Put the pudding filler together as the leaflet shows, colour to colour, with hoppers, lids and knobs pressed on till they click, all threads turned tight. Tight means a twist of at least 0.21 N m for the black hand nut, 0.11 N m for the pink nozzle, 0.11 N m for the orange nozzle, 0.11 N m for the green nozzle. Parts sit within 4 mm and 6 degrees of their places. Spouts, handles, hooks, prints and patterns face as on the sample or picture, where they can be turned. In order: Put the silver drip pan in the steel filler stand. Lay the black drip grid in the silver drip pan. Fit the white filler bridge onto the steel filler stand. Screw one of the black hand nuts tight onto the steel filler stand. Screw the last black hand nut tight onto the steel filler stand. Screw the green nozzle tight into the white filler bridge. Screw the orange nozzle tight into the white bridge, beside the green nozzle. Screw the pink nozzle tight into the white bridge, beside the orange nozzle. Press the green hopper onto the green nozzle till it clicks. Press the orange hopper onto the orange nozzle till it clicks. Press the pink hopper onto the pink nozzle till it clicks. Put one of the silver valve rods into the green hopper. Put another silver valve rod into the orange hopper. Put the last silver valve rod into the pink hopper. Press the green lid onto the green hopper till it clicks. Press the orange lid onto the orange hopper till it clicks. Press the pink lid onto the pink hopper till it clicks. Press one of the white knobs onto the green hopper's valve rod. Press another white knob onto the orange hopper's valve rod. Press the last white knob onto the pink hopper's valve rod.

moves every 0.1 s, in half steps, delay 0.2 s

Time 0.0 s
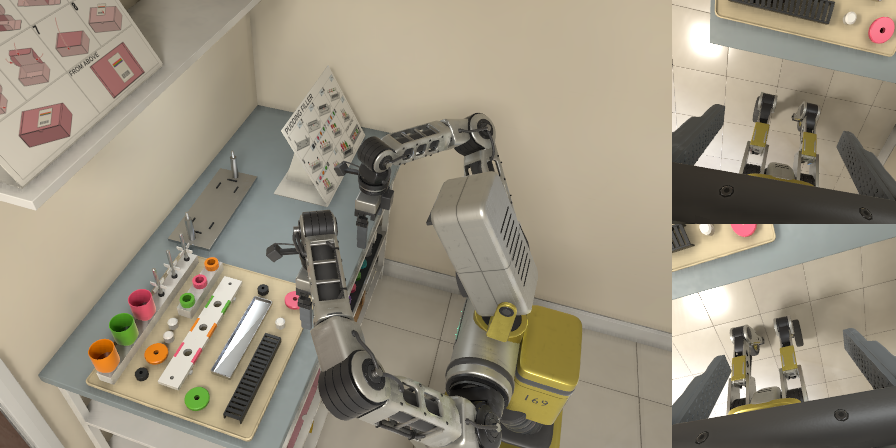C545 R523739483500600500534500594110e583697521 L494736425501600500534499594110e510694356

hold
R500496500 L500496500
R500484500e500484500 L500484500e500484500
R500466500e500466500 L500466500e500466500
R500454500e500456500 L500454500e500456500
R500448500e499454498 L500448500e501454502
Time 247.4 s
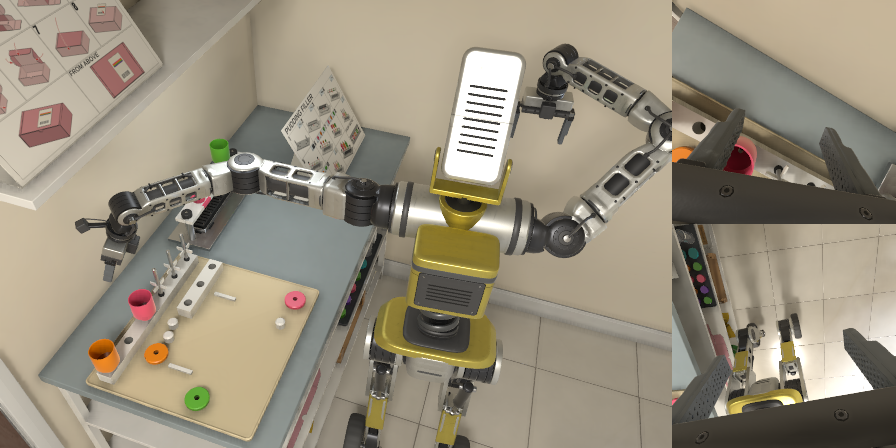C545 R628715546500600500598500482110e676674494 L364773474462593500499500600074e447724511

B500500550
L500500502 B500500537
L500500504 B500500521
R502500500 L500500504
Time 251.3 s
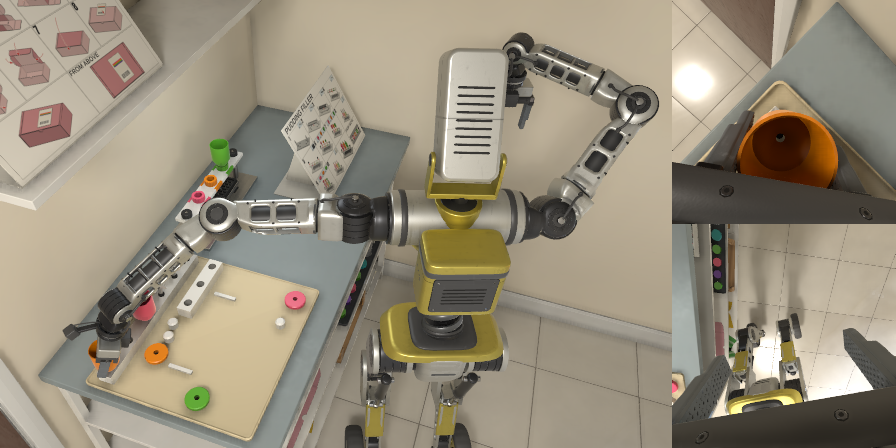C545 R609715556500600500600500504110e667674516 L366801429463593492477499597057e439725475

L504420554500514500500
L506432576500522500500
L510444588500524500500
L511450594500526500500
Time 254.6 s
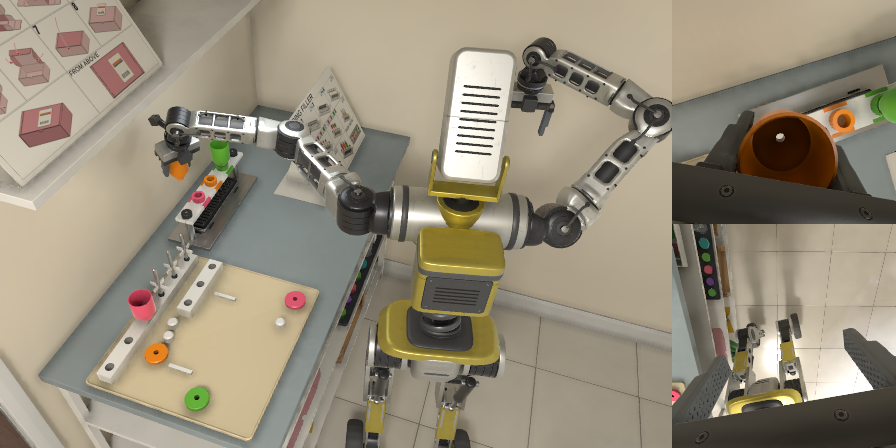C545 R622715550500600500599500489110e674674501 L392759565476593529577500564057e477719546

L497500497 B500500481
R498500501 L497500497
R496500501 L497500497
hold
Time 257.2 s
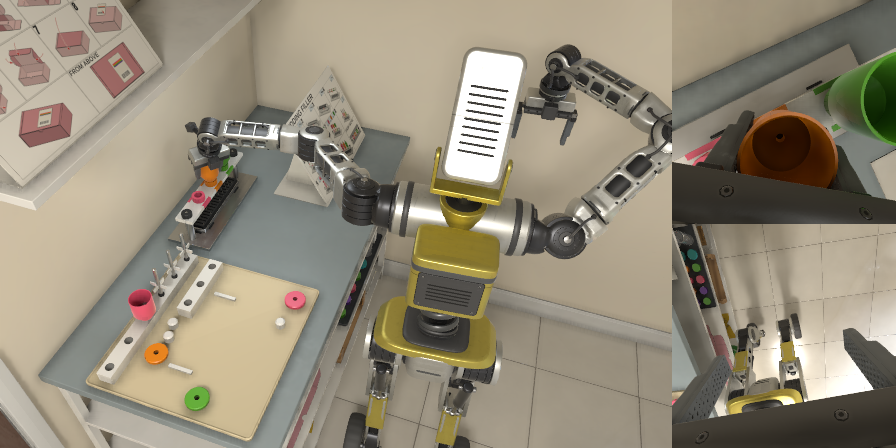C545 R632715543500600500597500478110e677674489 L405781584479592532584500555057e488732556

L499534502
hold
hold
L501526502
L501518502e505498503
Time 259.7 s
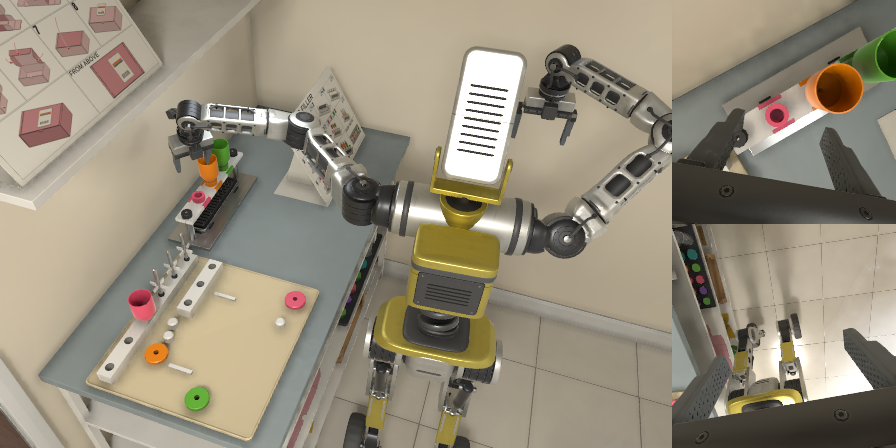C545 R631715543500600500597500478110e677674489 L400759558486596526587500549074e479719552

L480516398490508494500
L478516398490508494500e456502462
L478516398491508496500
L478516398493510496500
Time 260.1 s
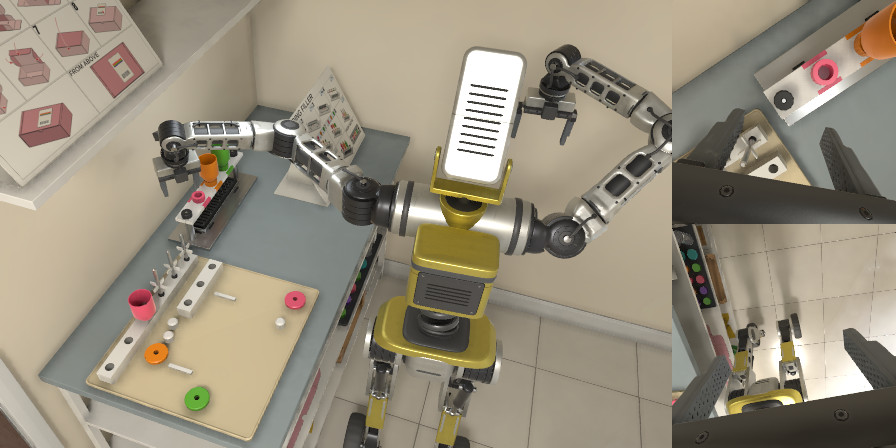C545 R631715543500600500597500478110e677673489 L396762535491598520590500543074e469721545

L480518398491510496500
L480516398491508496500
L478516398491508496500
L478516396489508497500
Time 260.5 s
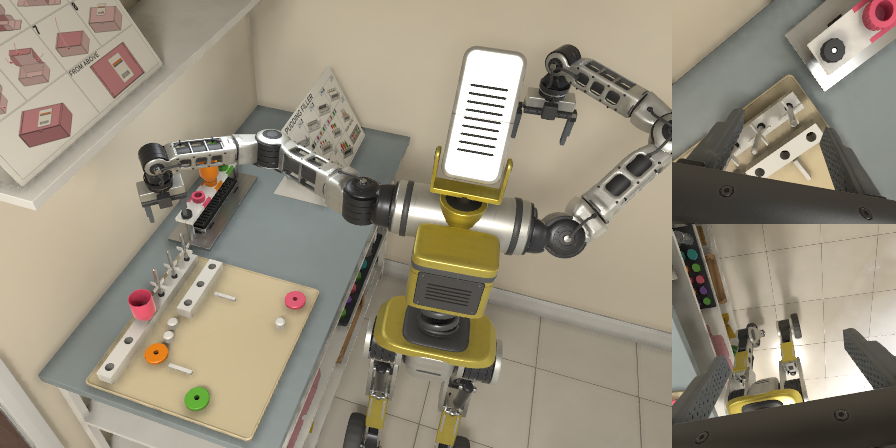C545 R631715543500600500597500478110e677673489 L391766513495599514593500536074e459722534

L478516398491510498500
L480516398491510498500
L480516396489508499500
L478518398489508499500
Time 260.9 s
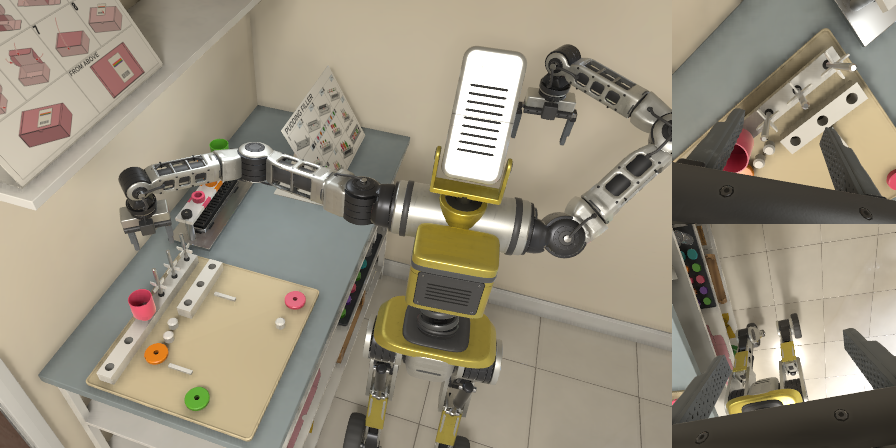C545 R631715543500600500597500478110e677673489 L387769493498600509595500530074e453723524

L479526408491508498500
L483538422493506498500
L489542451496504499500
L495538481
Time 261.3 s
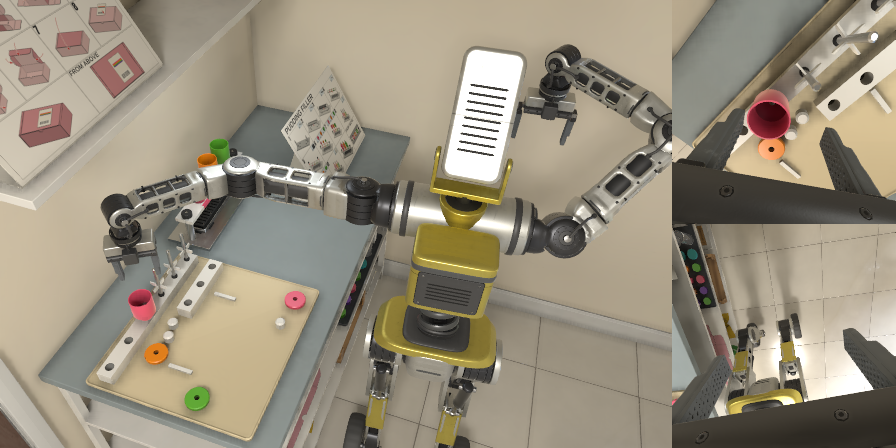C545 R631715543500600500597500478110e677673489 L383774472500600502597500524074e446722509

L499524498498500501500
hold
hold
hold
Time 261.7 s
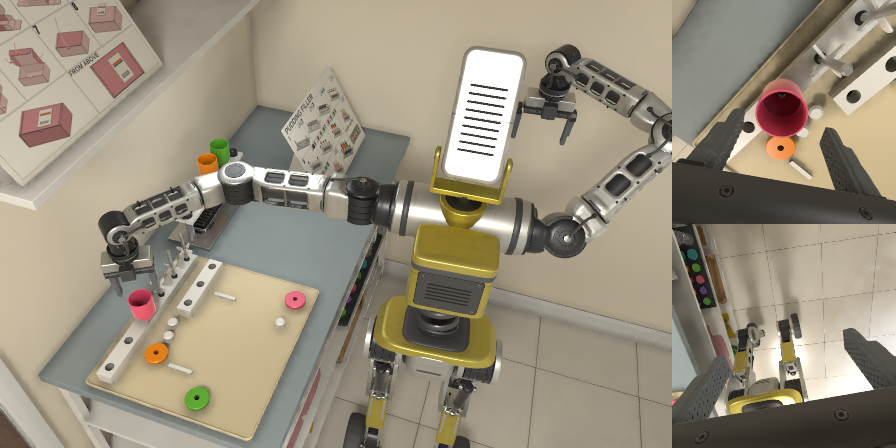C545 R631715543500600500597500478110e677673489 L382781467500600500597500523074e445722503

L498518501
L496536499
L498550499
L500554500
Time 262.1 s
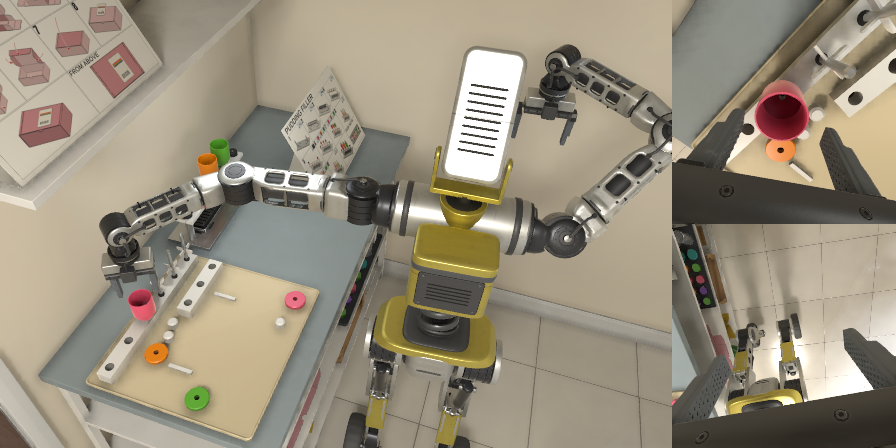C545 R631715543500600500597500478110e677673489 L382783467500600500597500523074e445722502

L500554500
L498552501
L498552501
L500550500
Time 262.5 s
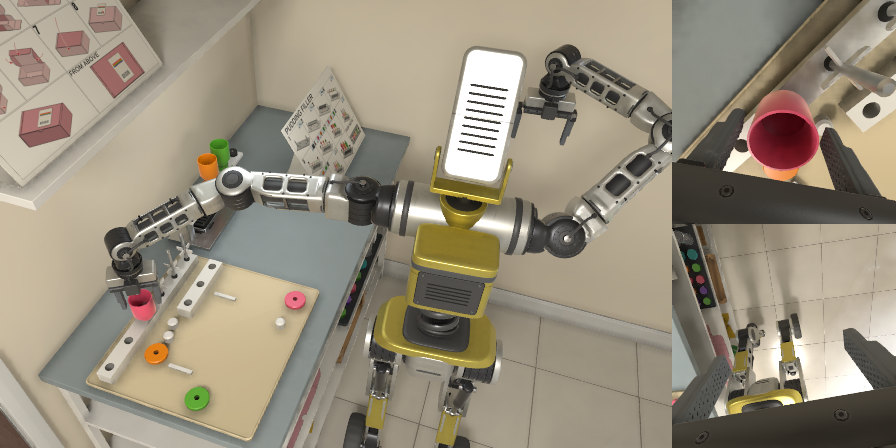C545 R631715543500600500597500478110e677673489 L381795467500600500597500523074e444723499

L500538500
L500526500
L500514500
hold
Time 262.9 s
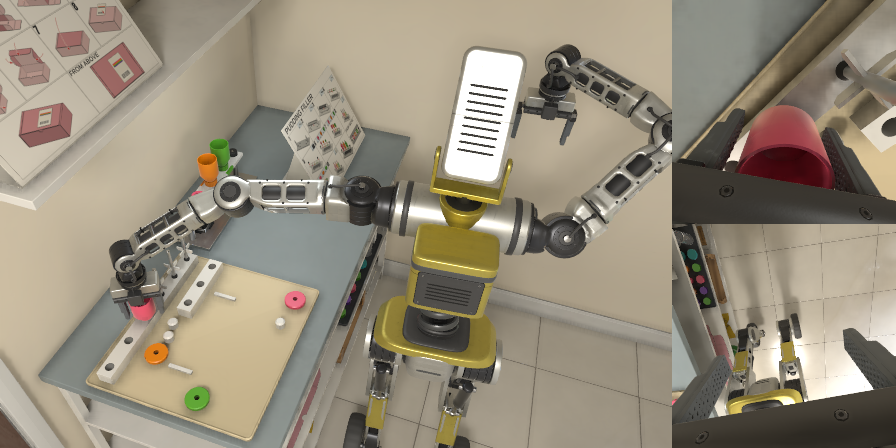C545 R631715543500600500597500478110e677673489 L381805467500600500597500523074e444725494

hold
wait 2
L502500499500500500460
L500500500500500500460
L500500500500500500460
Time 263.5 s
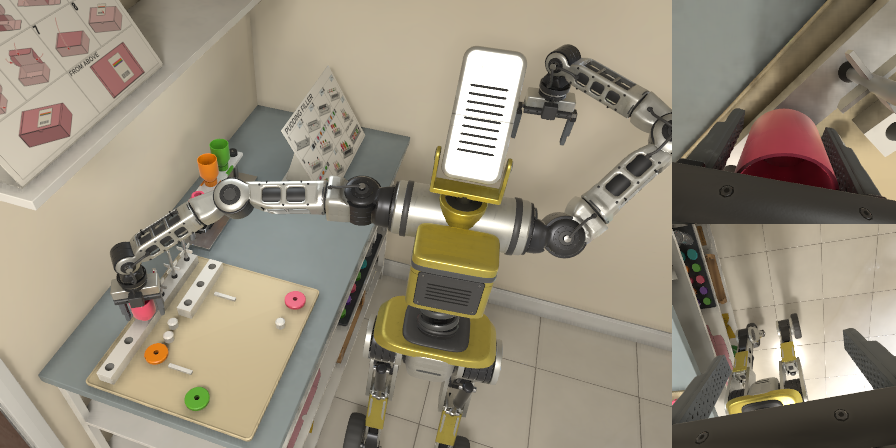C545 R631715543500600500597500478110e677673489 L381806467500600500597500523065e444726494

L500500500500500500490
L500500500500500500490
L500500500500500500490
L500496500
L500476500
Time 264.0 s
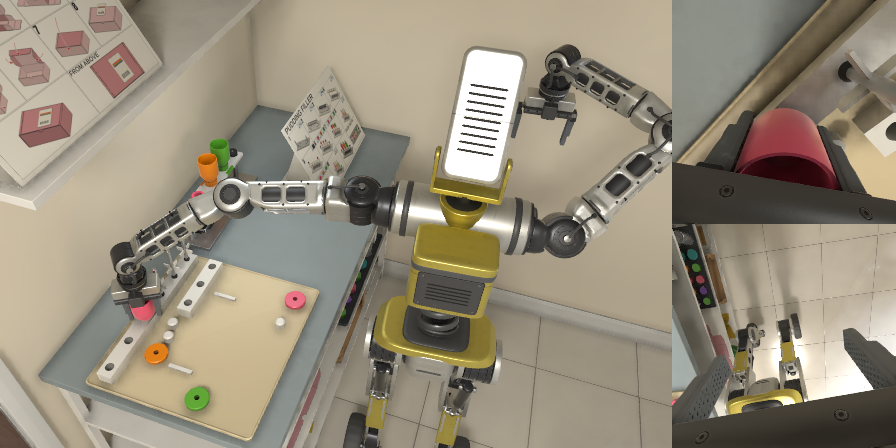C545 R631715543500600500597500478110e677673489 L381806467500600500597500523057e444726494

L500450500
L500420500
L502400499
L500392500
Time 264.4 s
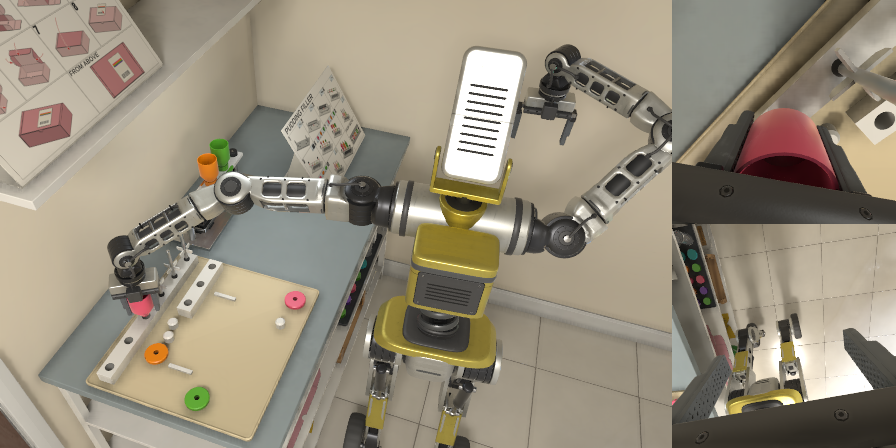C545 R631715543500600500597500478110e677673489 L381795467500600500597500523057e444723498

L502394506
L507406525500498500500
L512422553
L516452581
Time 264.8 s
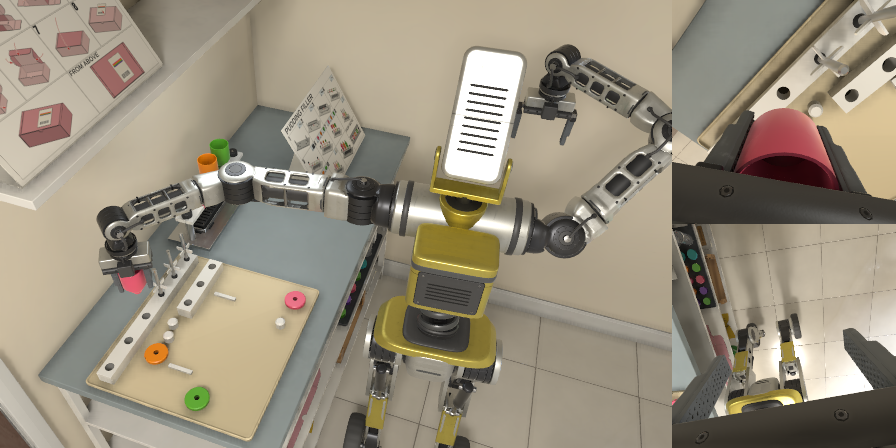C545 R631715543500600500597500478110e677673489 L382773469499600500597501524057e445721505

L519478599
L523490606
L523490606
L523490606
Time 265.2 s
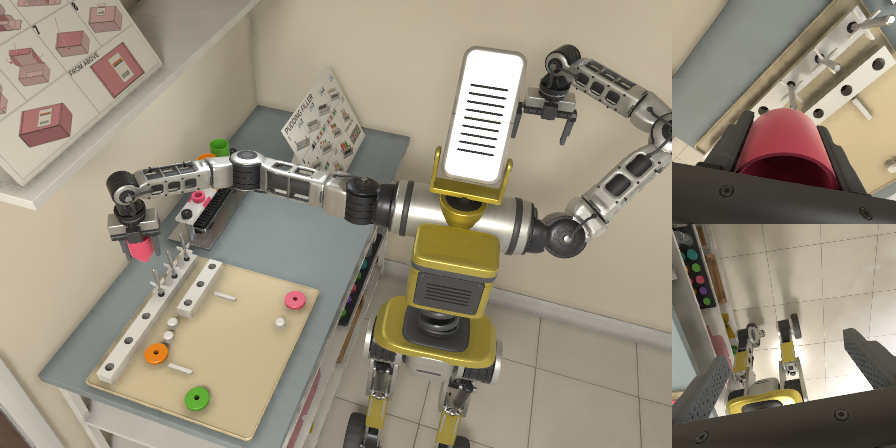C545 R631715543500600500597500478110e677673489 L385766487499600500597501524057e449723516

L523490606
L523492606
L523492606502502499500e534490549
L521490606e535480544
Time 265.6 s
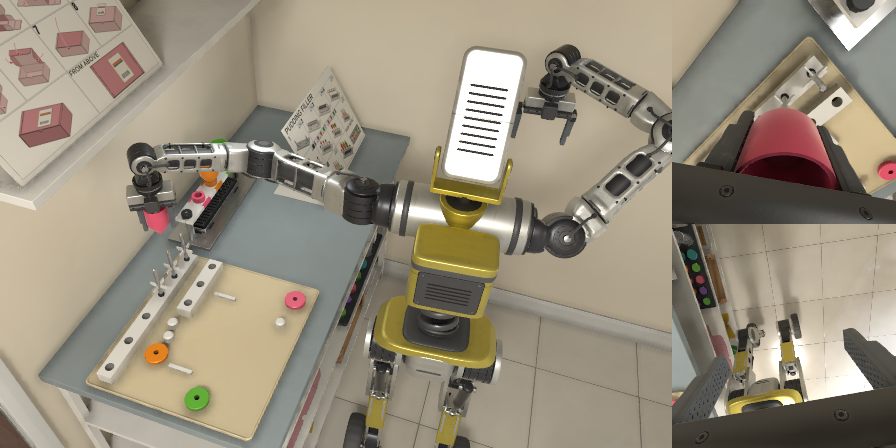C545 R631715543500600500597500478110e677673489 L391764513499600499597501524057e458725533

L521488606e533482539
L523490606
L523490606
L521492606
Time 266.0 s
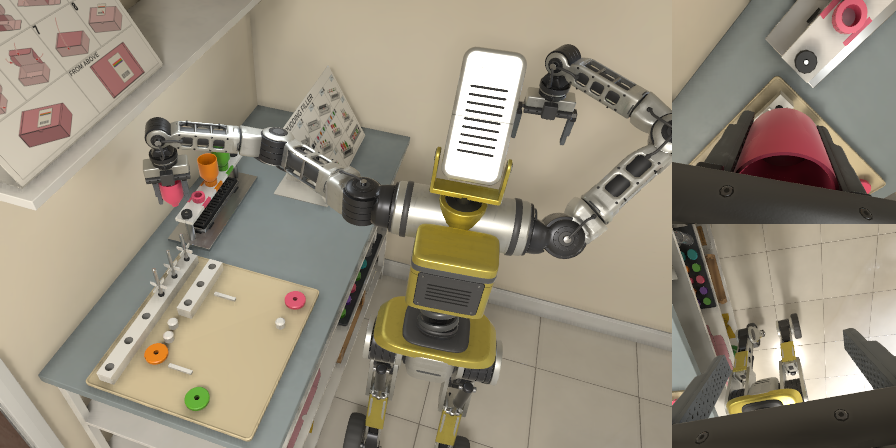C545 R631715543500600500597500478110e677674489 L395762533500600500597500523057e464722540

L520498602
L517522586
L515548569
L508556537500500500500
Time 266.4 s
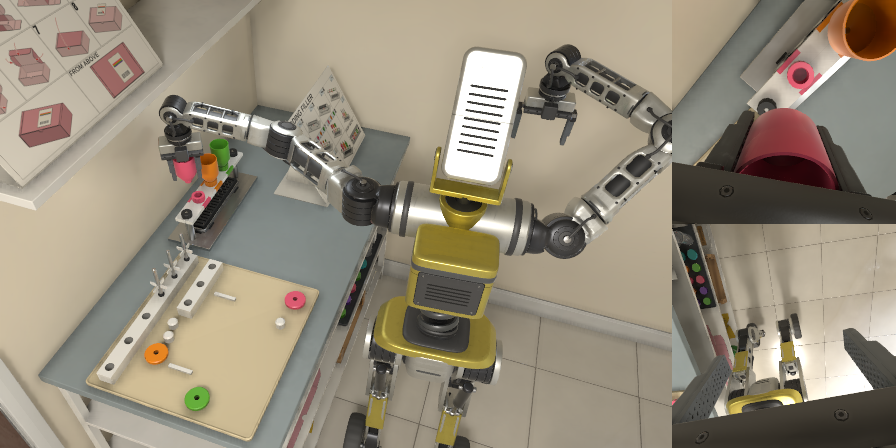C545 R631715543500600500597500478110e677674489 L399761556500600500597500523057e469720545

L502546514
L499526502
hold
hold
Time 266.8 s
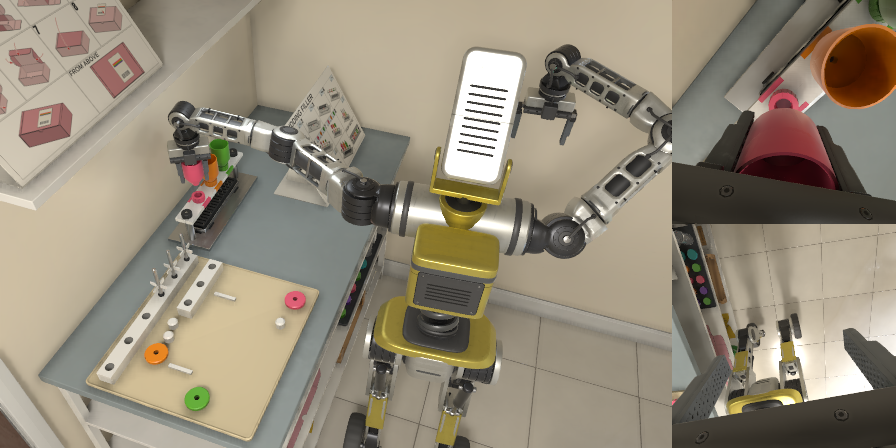C545 R631715543500600500597500478110e677674489 L401772563500600500597500523057e471725546

hold
hold
L501518498
L501536498
L499544498
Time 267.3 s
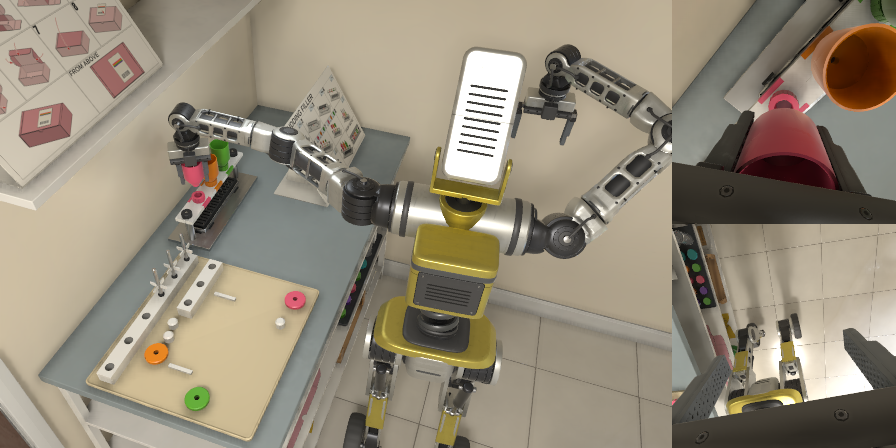C545 R631715543500600500597500478110e677674489 L401772563500600500597500523057e470726546

L499540498
L500536500
L502532499
L502526499e502506501
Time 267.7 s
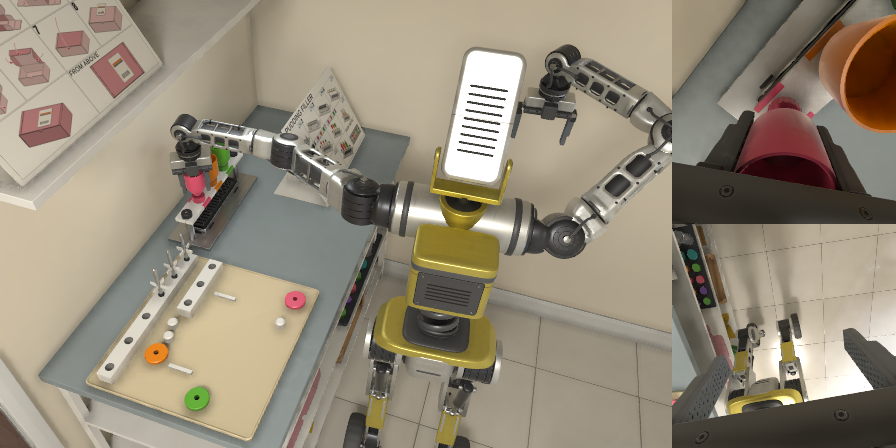C545 R631715543500600500597500478110e677674489 L401782563500600500597500523057e471731546

L500522500
L500528500
L500534500
hold
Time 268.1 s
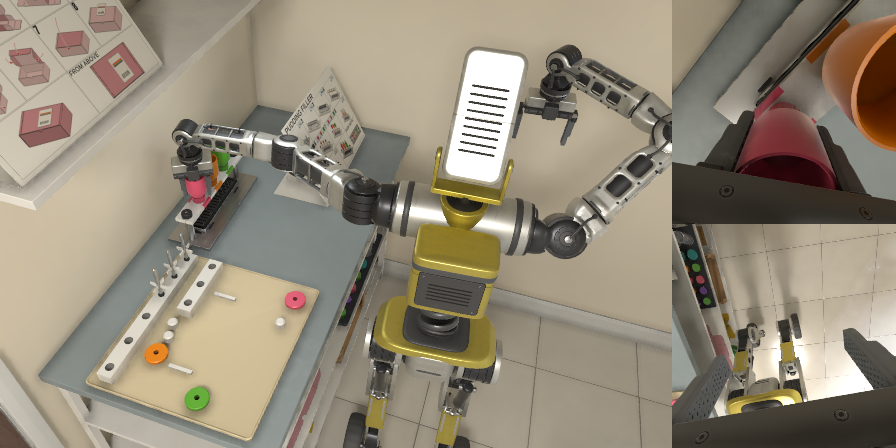C545 R632715543500600500597500478110e677674489 L401785563500600500597500523057e470731545

L500536500
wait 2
L500526500
L500518500
L502512499
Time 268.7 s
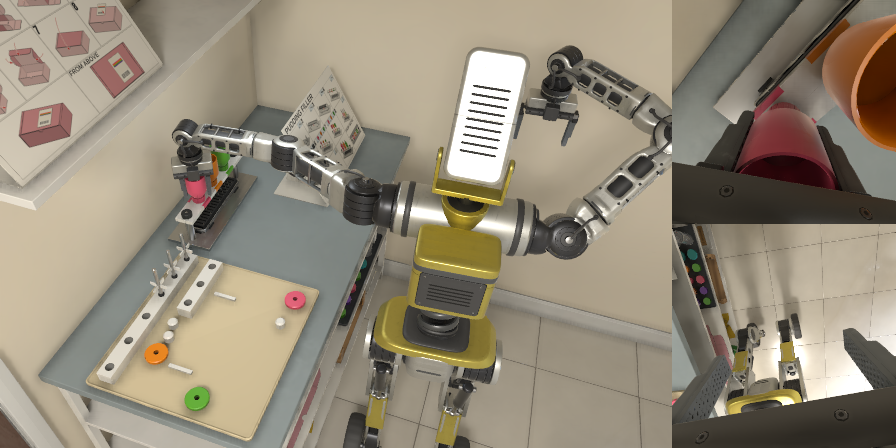C545 R632716543500600500597500478110e677674489 L401785563499600500597500523057e470732545

L501506498
L499504498
L499504498500500500513
hold
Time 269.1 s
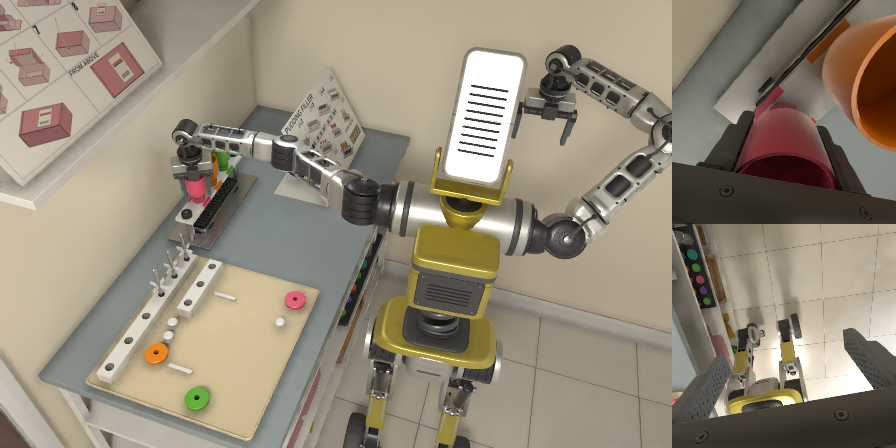C545 R631715543500600500597500478110e677674489 L401785563500600500597500523057e471732545

hold
hold
L502496501
L501476502
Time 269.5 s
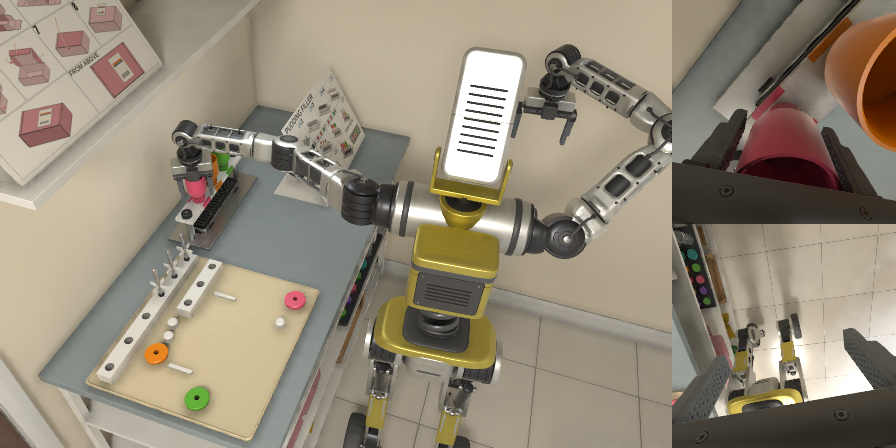C545 R631715543500600500597500478110e677674489 L401785562500600500597500523070e471732546

L500450500
L499422498
L499404496500498500460
L499402482504492501500
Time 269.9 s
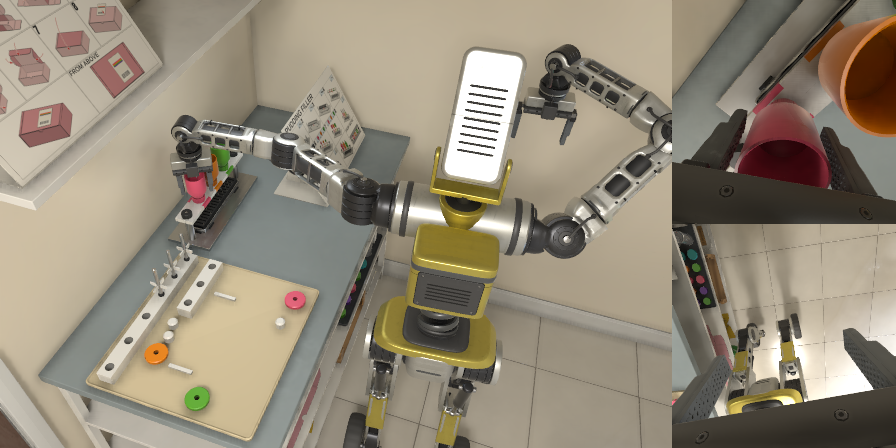C545 R631715543500600500597500478110e677674489 L401780563500600500597500523070e471729546

L498418463509486502500e505456505
L495450437514480505500
L493494421518474505500
L491520413519470507500
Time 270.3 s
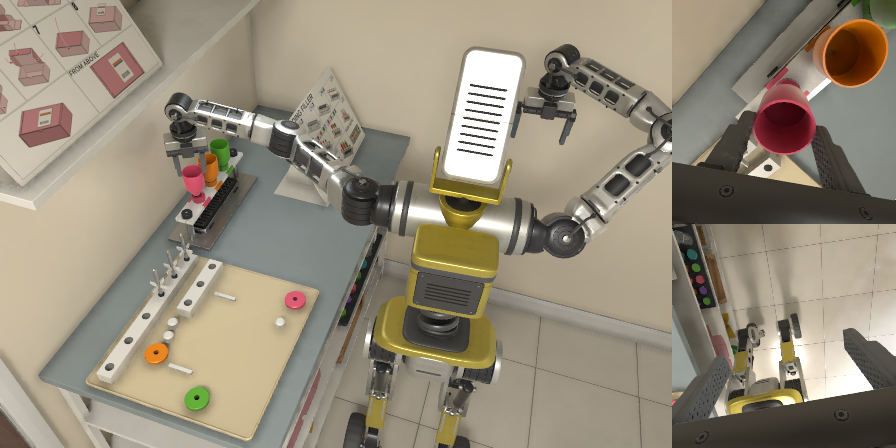C545 R631715543500600500598500478110e677673489 L401760559499600504596500529056e471720547

L491526413519470509500
L491528413520470511500
L491532413518470512500
L491536415516472512500
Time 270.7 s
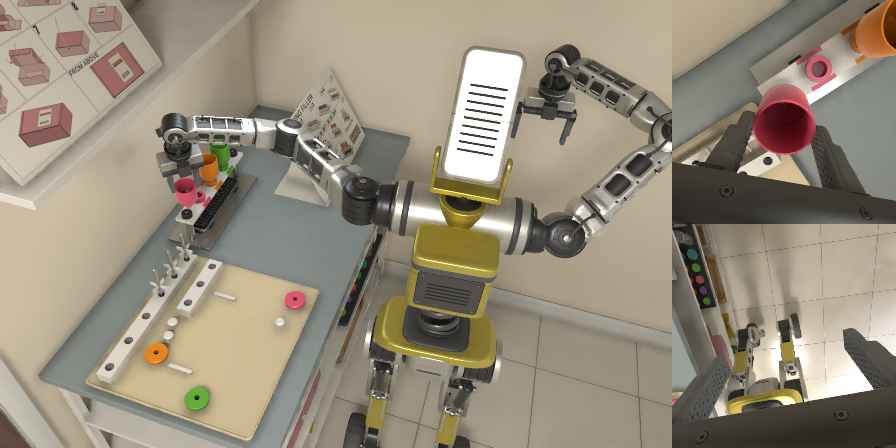C545 R631715543500600500597500478110e677673489 L399761541491598517588500548056e473721548

L492538424515474510500
L494540448510482508500
L498538476504492505500
L498524494501498502500
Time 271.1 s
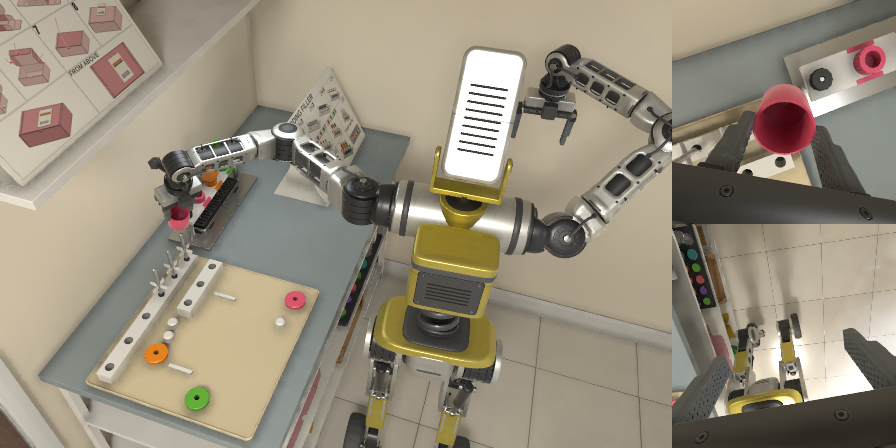C545 R631715543500600500597500478110e677673489 L397770521476593527574499567056e470724545

L500508500
hold
hold
L500482506
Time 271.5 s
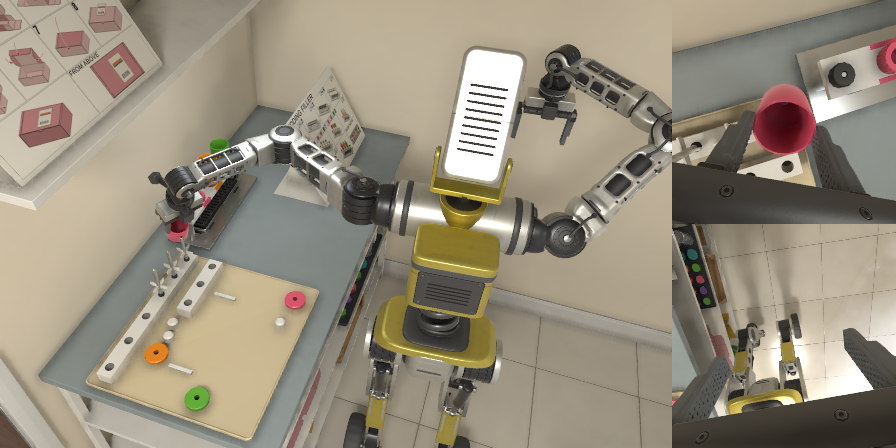C545 R631715543500600500597500478110e677673489 L396774519474593528573500568056e470724545

L499466511
L497456513e501480504
L497454513
L499454521498502499500
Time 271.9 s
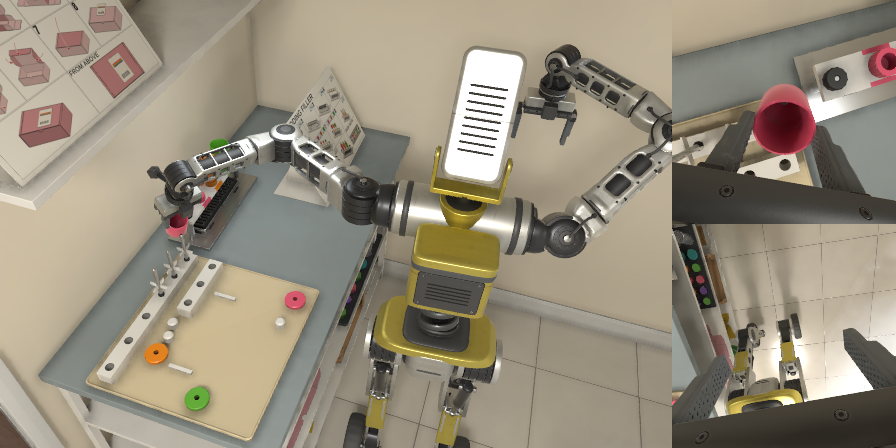C545 R631715543500600500597500478110e677674489 L396768521475593528573500568056e470722546

L500454529495508495500
L503460541492514492500
L505466550487520491500
L509472558485524490500
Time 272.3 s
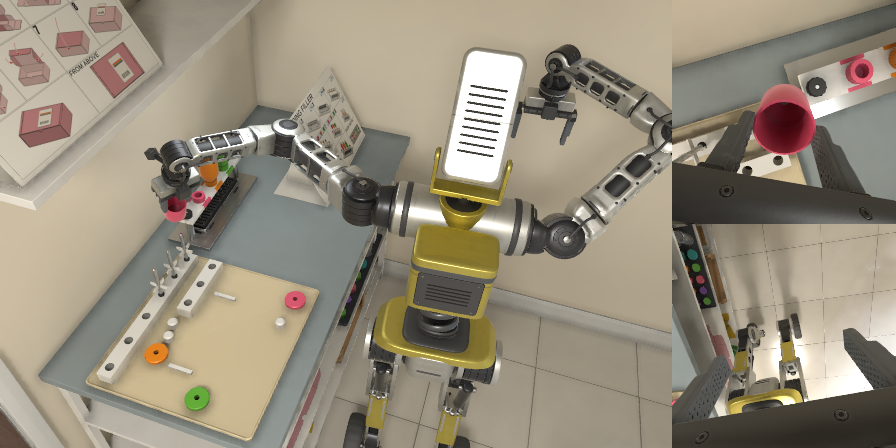C545 R631715543500600500597500478110e677674489 L396759526478594526576500565056e471720546

L510474559484524488500e507480502
L509478562485524490500e507472502
L509484564483524492500e502480501
L509492564484524494500
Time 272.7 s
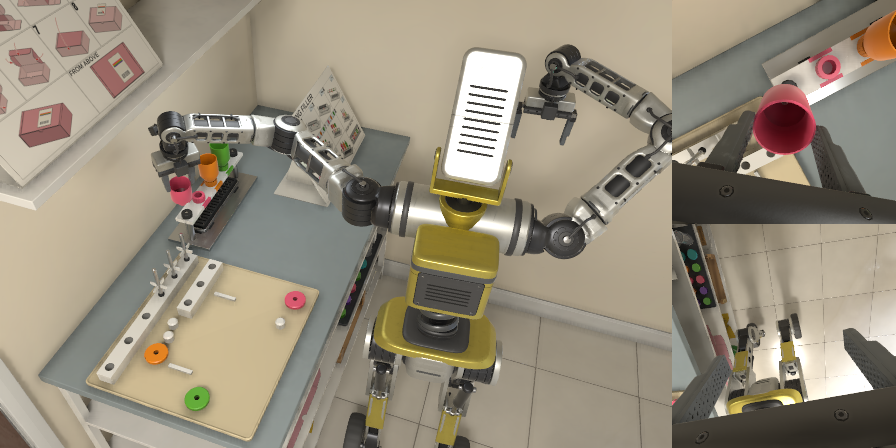C545 R631715543500600500597500478110e677674489 L398753539490598517586500551056e472718547

L507498564486524494500
L507504564488522495500
L508506558491520496500
L505506548491516498500
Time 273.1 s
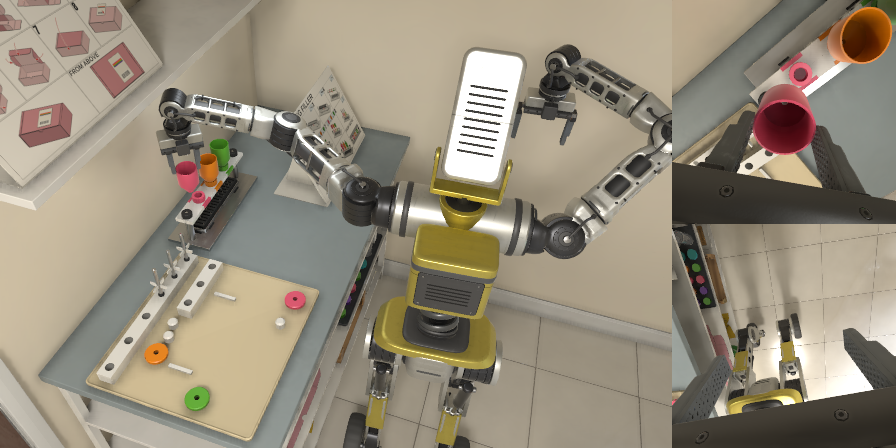C545 R631715543500600500597500478110e677674489 L400752553497600506594500534056e472715546

L504504536493512498500
L503502520
L502500506
hold
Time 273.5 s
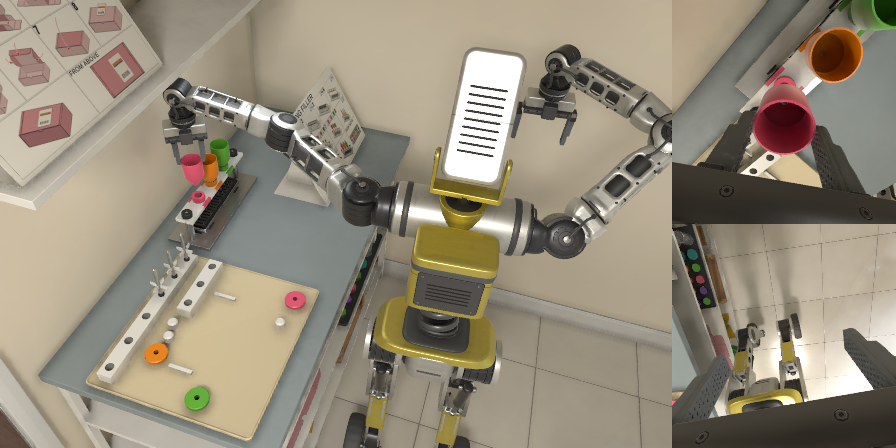C545 R631715543500600500597500478110e677674489 L401753563500600500597500524056e469714544

hold
L498518501
L498536499
L499546498
L499544498
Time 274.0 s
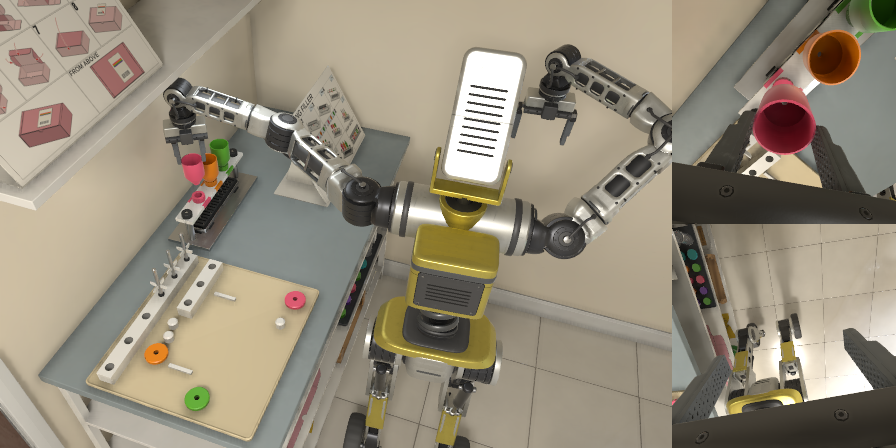C545 R631715543500600500597500478110e677674489 L401754563500600500597500524056e469715545

L499534498
L500522500
L500516500
L500514500
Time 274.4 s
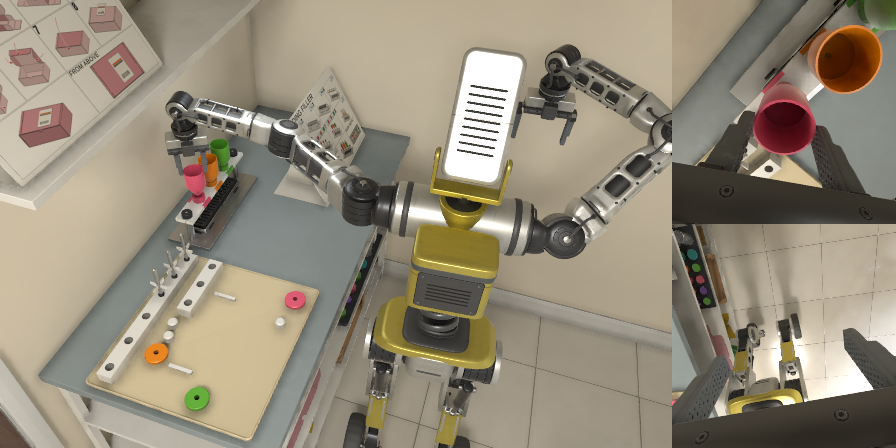C545 R631715543500600500597500478110e677674489 L401764562500600500597500524056e470721546

hold
hold
hold
L500510500
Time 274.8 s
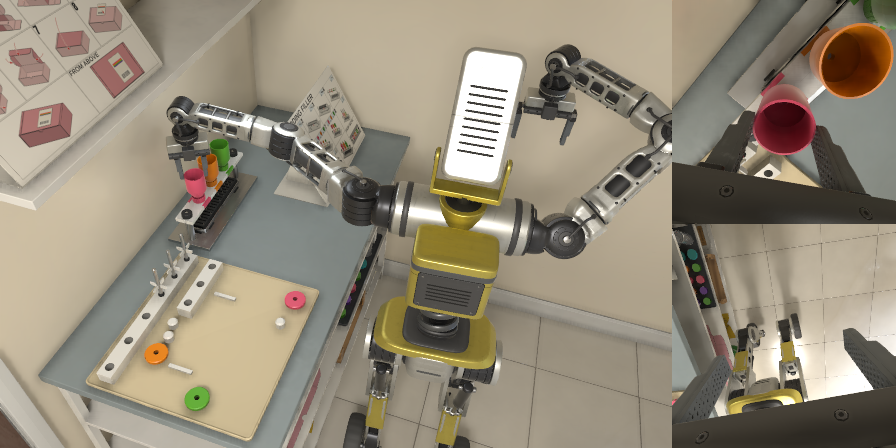C545 R631715543500600500597500478110e677674489 L401767562500600500597500524056e471722546

L500520500
L500522500
L500530500
hold
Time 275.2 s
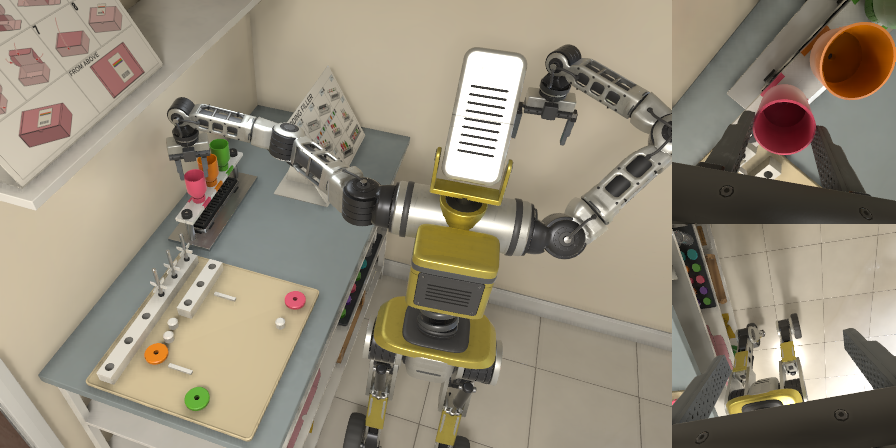C545 R632715543500600500597500478110e677674489 L401767562499600501597501524056e471723546

hold
L499528502497502497500
hold
hold
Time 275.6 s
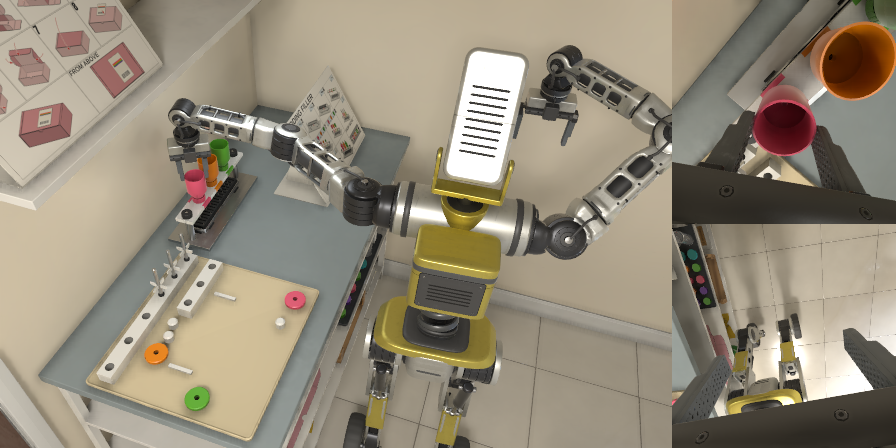C545 R632716543500600500597500478110e677674489 L401768562498600501597501525056e471724546

L498516501
L498508501e504494501
L500506500
L500504500499500498514
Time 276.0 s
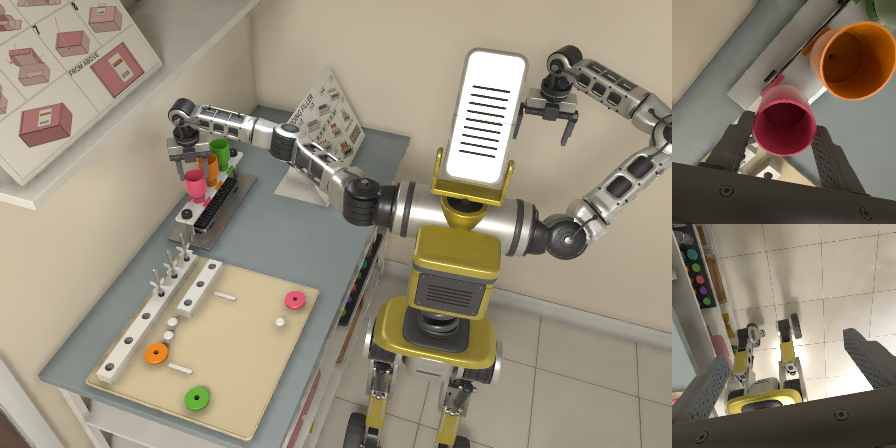C545 R632715543500600500597500478110e677674489 L401768562499600500597501524056e471723546

hold
hold
hold
L500496500
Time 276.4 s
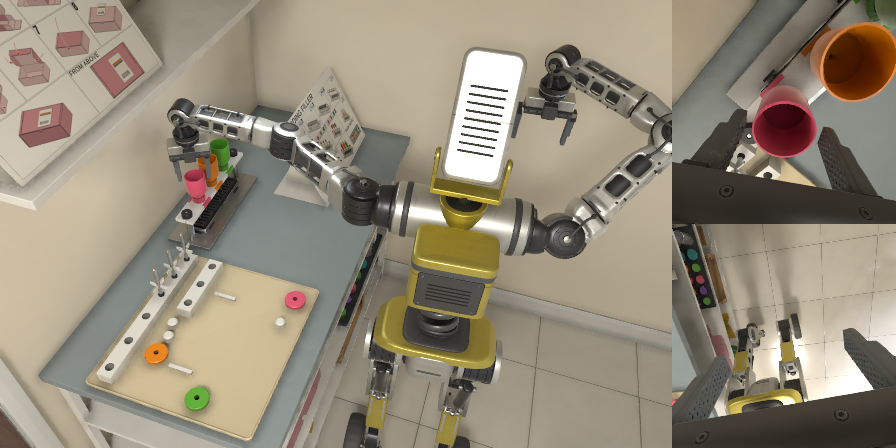C545 R631715543500600500597500478110e677674489 L401769562500600500597500524070e471723546

L500480500
L499460496501498502500
L499450473507490502500
L496454449513482503500
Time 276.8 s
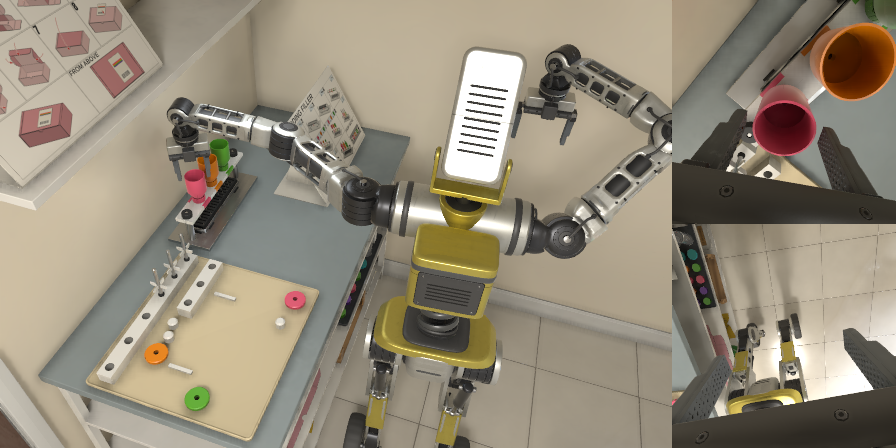C545 R631715543500600500597500478110e677674489 L401765562500600500597500524070e471720546

L493480429516476506500
L493506421519472507500
L492522419519472507500e505506505
L492526417519474509460
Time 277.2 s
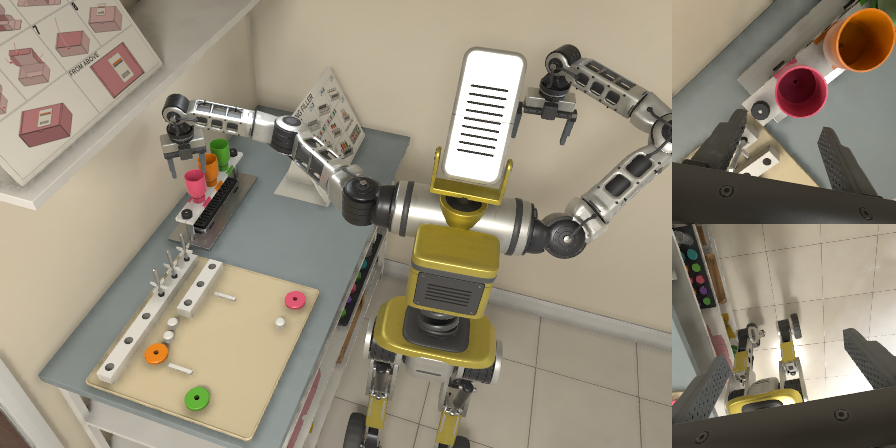C545 R631715543500600500597500478110e677674489 L400758552497600508593500536070e473719547

L492528417518474512500
L490530418515472510500
L491534422515472510500
L491538430513476511500
